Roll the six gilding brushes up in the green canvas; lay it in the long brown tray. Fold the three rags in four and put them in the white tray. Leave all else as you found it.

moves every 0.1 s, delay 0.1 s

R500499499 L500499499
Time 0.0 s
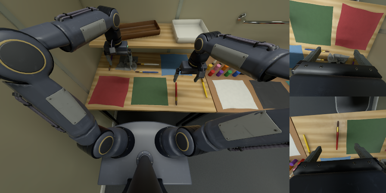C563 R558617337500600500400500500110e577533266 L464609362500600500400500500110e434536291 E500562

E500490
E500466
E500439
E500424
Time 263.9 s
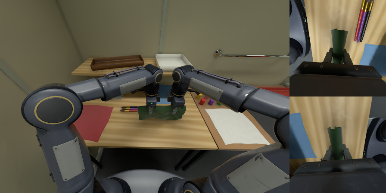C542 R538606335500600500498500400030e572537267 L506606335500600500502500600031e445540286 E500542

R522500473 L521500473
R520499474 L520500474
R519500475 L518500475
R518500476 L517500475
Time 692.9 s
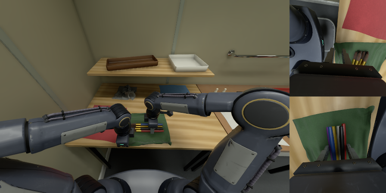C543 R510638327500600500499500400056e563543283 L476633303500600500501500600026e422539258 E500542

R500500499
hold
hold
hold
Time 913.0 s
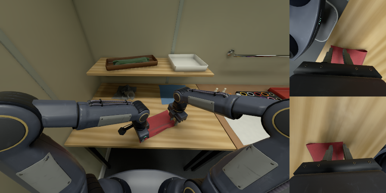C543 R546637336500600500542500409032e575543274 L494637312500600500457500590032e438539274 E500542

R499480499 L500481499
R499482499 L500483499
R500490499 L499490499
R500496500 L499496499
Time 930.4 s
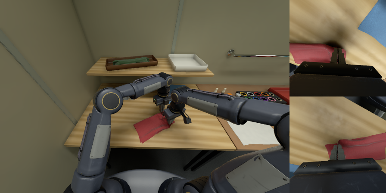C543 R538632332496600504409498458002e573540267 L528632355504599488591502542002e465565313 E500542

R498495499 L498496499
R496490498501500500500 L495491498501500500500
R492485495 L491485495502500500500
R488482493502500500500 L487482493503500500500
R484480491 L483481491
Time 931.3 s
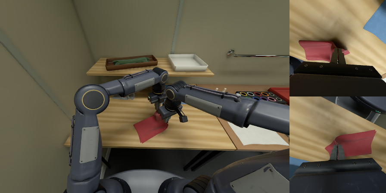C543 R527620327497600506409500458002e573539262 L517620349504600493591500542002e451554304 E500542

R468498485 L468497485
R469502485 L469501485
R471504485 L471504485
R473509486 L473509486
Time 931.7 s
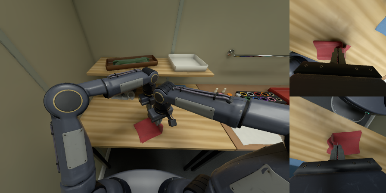C543 R514619321497600506409500458002e569539266 L504619343504600493591500542002e440549297 E500542

R475514487 L475513487
R478516489 L477516489
R481516490 L480516490
R485515492 L484514492
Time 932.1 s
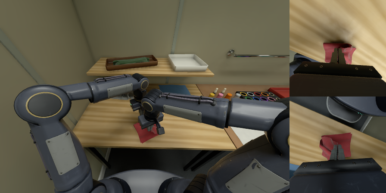C543 R503625316497600506409500458002e564539271 L493625338504600492591500542002e433547292 E500542

R487513493 L487513493
R490510494 L490511494
R493508495 L493508496
R496506497 L496505498
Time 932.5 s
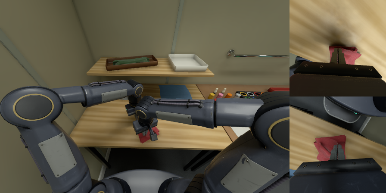C543 R498631314497600506409500458002e561539274 L488631336504600492591500542002e431547290 E500542

R498503499 L498503498
R499501499 L499502499
hold
hold
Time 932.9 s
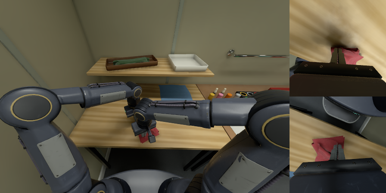C543 R497632313497600506409500458002e560539274 L487632336504600492591500542002e431547290 E500542

L500499499
hold
hold
hold
R501499499 L501499499
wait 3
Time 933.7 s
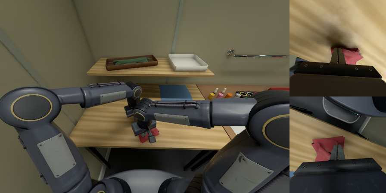C543 R498632313497600506409500458002e560539274 L487632335504600492591500542002e431547290 E500542

R501503499 L501502499
R502506498 L502505498
R503509498 L503508498
R504510497 L504509498
R505509498 L505508498
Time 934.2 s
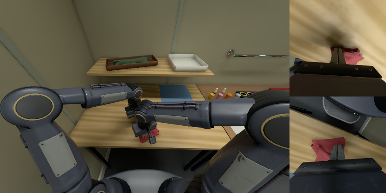C543 R499635313497600506409500458002e560539275 L488635335504600492591500542002e432548292 E500542

R505506500 L505506499
R506504500 L505505500
R505503501 L504503501
R503501501 L503501500
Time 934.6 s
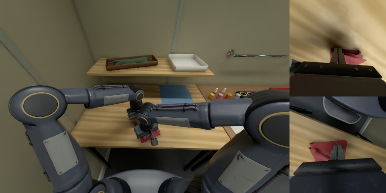C543 R501638313497600506409500458002e561540275 L491638335504600492591500542002e433548294 E500542

R502500500 L502500500
hold
R501500499
hold
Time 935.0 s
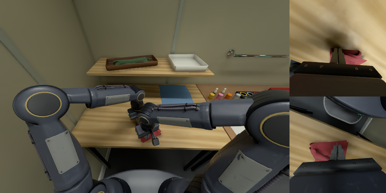C543 R502638313497600506409500458002e561540275 L491638335504600492591500542002e433549294 E500542

hold
R498499498500500500530 L498500498500500500530
R496500497 L496500497
R494500496 L494500497
R493499496 L493500496
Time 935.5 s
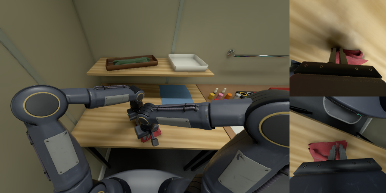C543 R500638312497600506409500458024e560540275 L490638335504600492591500542024e432548293 E500542

R495499497 L495499497
hold
hold
hold
R500498500 L500496499
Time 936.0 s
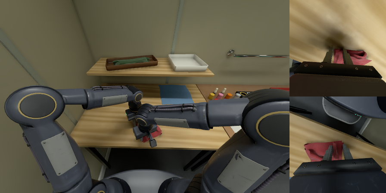C543 R499638312497600506409500458032e559540276 L488638334504600492591500542032e431548292 E500542

R500496500 L499491499
R500494499 L498483501
R501493499 L497478503
R501494499 L495477506
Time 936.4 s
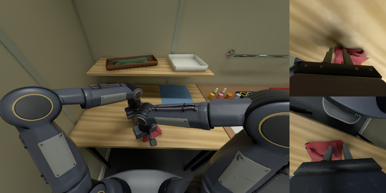C543 R499636312497600506409500458032e560539275 L488632335504600492591500542032e431547290 E500542

R500495499 L494480509
R500496499 L495485509
L497490506
L498495502
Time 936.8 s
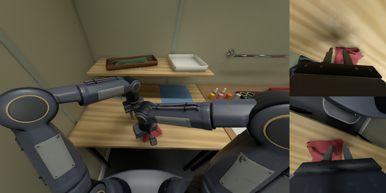C543 R499635312497600506409500458032e561539274 L486625339504600492591500542032e430547289 E500542

R500499500
L500499499
hold
L501500499
R502499499 L504503497
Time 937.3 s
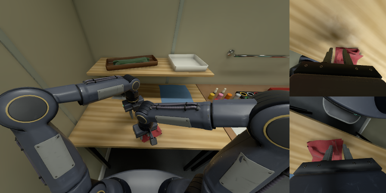C543 R499635312497600506409500458032e561539274 L485625339504600492591500542032e430547289 E500542

R504498499 L507507495
R506498499 L510512493
R507498499 L512516492
R505499500 L510517493
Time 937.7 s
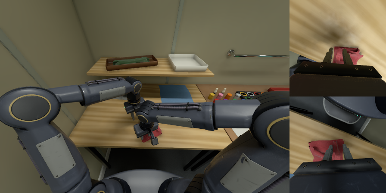C543 R501634312497600506409500458032e562539273 L488629337504600492591500542032e432547291 E500542

R503501500 L507515495
R501504499 L504513496
R500506499 L502511497
R500507499 L501509498
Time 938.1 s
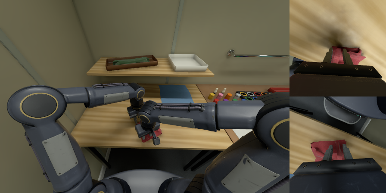C543 R502635312497600506409500458032e562539273 L491635335504600492591500542032e433548293 E500542

R500507499 L500506499
R500505498 L500503499
R500503499 L500502499
hold
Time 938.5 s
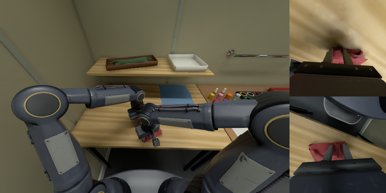C543 R502638312497600506409500458032e561539274 L491638335504600492591500542032e433548294 E500542

R500500499
hold
hold
R500499499500500500497 L500499499500500500497
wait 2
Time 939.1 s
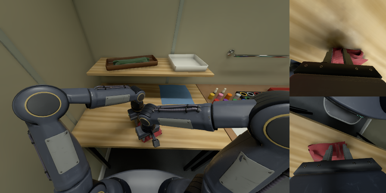C543 R502638312497600506409500458031e561539274 L491638335504600492591500542032e433548294 E500542

R500500500501500500497
L500500500500500500497
R500500499500500500497
R500499499 L500500499500500500497
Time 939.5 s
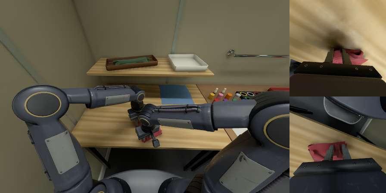C543 R502638312497600507409500458023e561539274 L491638335504600492591500542026e433549294 E500542

R500499499500500500497
L500499499500500500497
R500500499500500500497
L500499499500500500497
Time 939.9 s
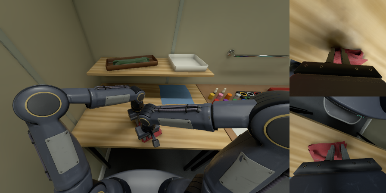C543 R502638312497600506409500458017e561539274 L491638335504600492591500542020e433549294 E500542

R500499500500500500497
L500500499500500500497
R500500499500500500497
R500500499 L500499499500500500497
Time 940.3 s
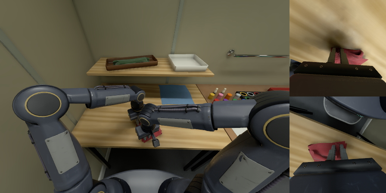C543 R502638312497600506409500458011e561539274 L491638335504600492591500542014e433549294 E500542

R500500499500500500497 L500499499
R500499499 L500499499501500500497
R500499499500500500497
L500500500500500500497
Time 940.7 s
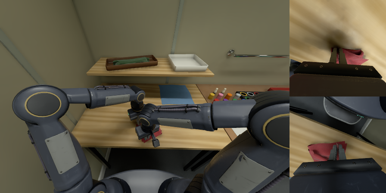C543 R502638312497600506409500458002e561539274 L491638335504600492591500542006e433548294 E500542

L500500500
hold
hold
R500497500 L500496499
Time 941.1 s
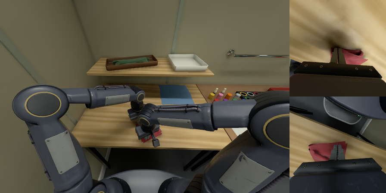C543 R502638312497600506409500458002e561539274 L491638335504600492591500542002e433549294 E500542

R501493501 L501493500
R503488502 L504488502
R505484503 L506484503
R508480504 L509480504
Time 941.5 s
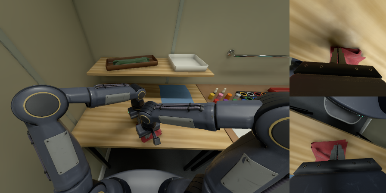C543 R503634313497600506409500458002e563539272 L493633336504600492591500542002e434548293 E500542

R511478505 L512478506
R516476507 L516475507
R520475509 L520475509
R523480510 L523481510
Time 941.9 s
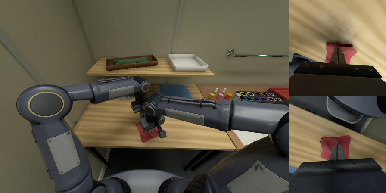C543 R509624316497600506409500458002e568539266 L499623339504600492591500542002e437548295 E500542

R525485511 L525486511
R527490512 L527490512
R528493513 L529493513
R528497512 L528498513
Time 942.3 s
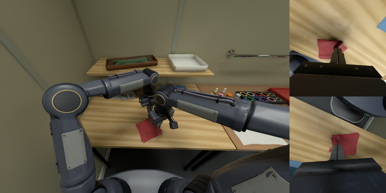C543 R521619322497600506409500458002e573539262 L511619344504600492591500542002e447552302 E500542

R527501512 L526502512
R526506512 L525506511
R524509511 L524509511
R522511509 L522511510
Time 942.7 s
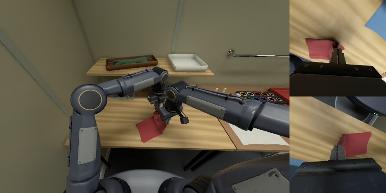C543 R532621327497600506409500458002e574540260 L522621350504600492591500542002e457557307 E500542

R520512509 L520512509
R519512508 L518512508
R517512508 L517512507
R515513507 L515512507
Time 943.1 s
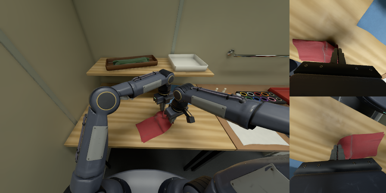C543 R541627331497600506409500458002e575540262 L530627353504600492591500542002e465563311 E500542

R513512506 L513512506
R510510504 L510511504
R507508502 L507508502
R504506501 L504505502
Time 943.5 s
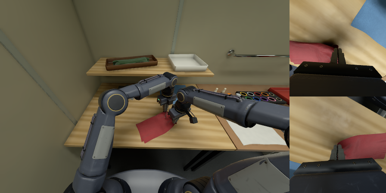C543 R545631333497600506409500458002e575540263 L535631355504600492591500542002e469567313 E500542

R502503501 L502503501
R501501500 L500502500
hold
L499499499
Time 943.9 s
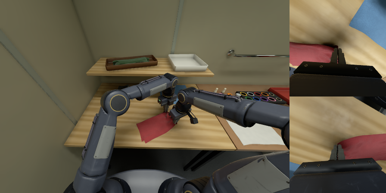C543 R546633333497600506409500458002e575540264 L536633356504600492591500542002e471568314 E500542

hold
hold
hold
R498499499 L499499499
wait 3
R501502500 L501502500
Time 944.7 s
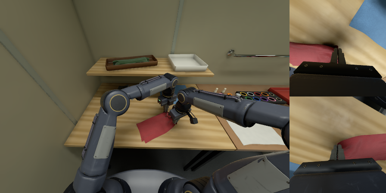C543 R546633333497600506409500458002e575540264 L536633356504600492591500542002e471568314 E500542

R502505501 L502505501
R503509501 L502508501
R501510500 L501510500
R499509499 L499510499
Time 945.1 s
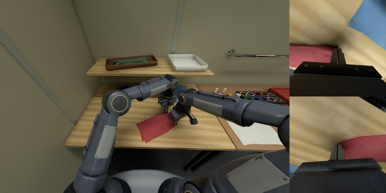C543 R547636334497600506409500458002e574541266 L537636356504600492591500542002e472569315 E500542

R498507498 L497508498
R497505498 L497505498
R497503498 L497503499
R498501499 L498503499
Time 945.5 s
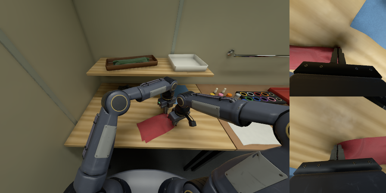C543 R546639333497600506409500458002e574541267 L536638356504600492591500542003e471569315 E500542

L499502499500500500507
hold
hold
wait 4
R500500500500500500532 L501501499500500500532
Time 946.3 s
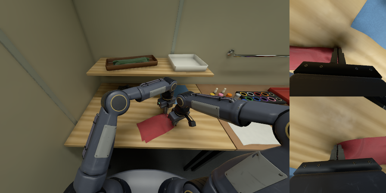C543 R546639333497600506409500458002e574541267 L536638356504600492590500543002e470569315 E500542

R502500500 L502501500
R504501501 L504499501
R505500502 L505499502
hold
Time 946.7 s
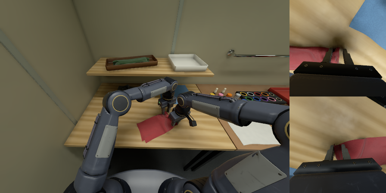C543 R548639334497600506409500458034e574541267 L537639357504600492590500543034e472571315 E500542

hold
hold
R500496499 L499496499
R500492499 L499492499
R499487500 L499487499
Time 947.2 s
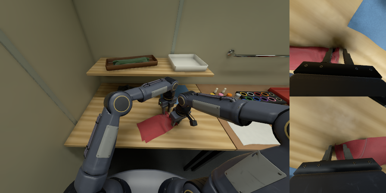C543 R548638334497600506409500458034e575541267 L538638357504600492590500543034e473570315 E500542

R499484500 L499485499
R499485499500497500500 L498484498501497500500
R499489499500492500500 L495486496501492501500
R499491499500487500500 L490487493500487501500
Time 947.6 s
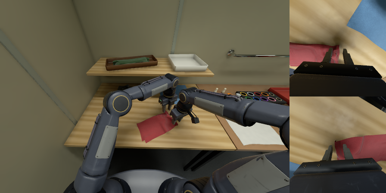C543 R548632334497600506411500455034e575540264 L537632357504600493589500546034e472568313 E500542

R499492500500483499500 L485487490500483501500
R500493499500481499500 L479487486501481501500
R500494499499481499500 L475488482501481501500
R500494500499481499500 L472489479501481501500
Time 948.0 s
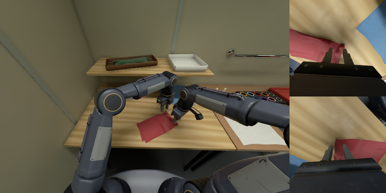C543 R548629334496600505425500434034e575540264 L530627352504600495575500566034e463559308 E500542

R500495500499481499500 L470490477501481501500
R499496500500481500500 L470491476501481501500
R499497500500481500500 L472493476501481501500
R500498499500481499500 L476495477500481501500
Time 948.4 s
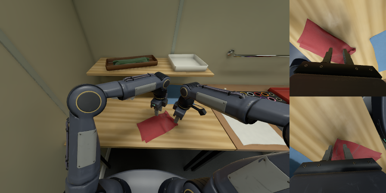C543 R548628334496600503443500418034e576541264 L520624344504600497557500582034e455551300 E500542

R500498499499481499500 L480496478500481501500
R500499500499481499500 L484498480500481501500
R500499500500482499500 L488499481500481501500
R500499500501482499500 L490500481500482501500
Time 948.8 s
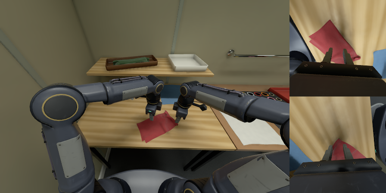C543 R549627335497600500472499404034e576541266 L510622334503600499527500596034e446544289 E500542

R500499500501481499500 L490501481500481501500
R499500500500481499500 L489503481500481501500
R499500500500481499500 L490504481500481501500
R500500501500481499500 L492504481500481501500
